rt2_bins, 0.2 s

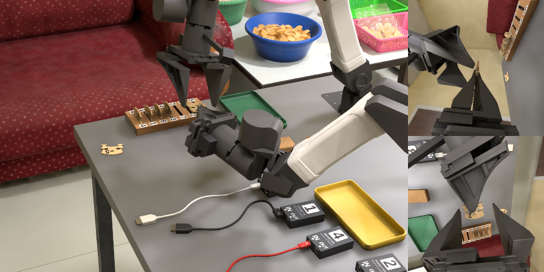R 479 -215 147, 22 17 -96, 96 16 24, 68. L 472 -215 125, 38 -92 12, 23 -4 -97, 3. Camera 890 871 797, -31 -79 -53, -94 35 2

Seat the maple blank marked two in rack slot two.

0 121 125 149 173 122 131 24 120 136 146 111 117 115 255
